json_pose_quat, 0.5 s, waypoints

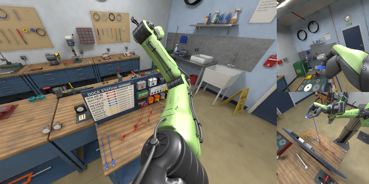R 350 -697 749, 50 -72 -48, -62 -68 38, 2, tips 11 35 123, 16 59 124, 7 45 63, -10 43 56. Base. Head -60 36. Camera 94 -76 814, 41 -70 -58, -86 -50 0
{"arm": {"position": [0.350, -0.697, 0.749], "rotation": [0.333, 0.831, -0.220, 0.387], "gripper": 0.002, "thumb": [0.011, 0.035, 0.123], "index": [0.016, 0.059, 0.124], "middle": [0.007, 0.045, 0.063], "ring": [-0.010, 0.043, 0.056]}, "base": [0.000, 0.000, 0.000], "head": [-1.044, 0.620]}

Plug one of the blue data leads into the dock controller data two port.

{"arm": {"rotation": [0.333, 0.832, -0.221, 0.386], "gripper": 0.000, "thumb": [0.016, 0.058, 0.114], "index": [0.020, 0.036, 0.114]}}
